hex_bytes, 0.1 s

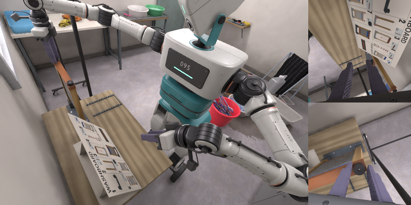R -468 451 707, 0 100 0, -17 0 99, 36. L 43 504 314, -56 72 42, -77 -26 -57, 32. Base. Camera 832, 9 71 70, 99 -13 0

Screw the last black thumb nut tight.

8008008008018017F3FF4800800800800800800C04800800800
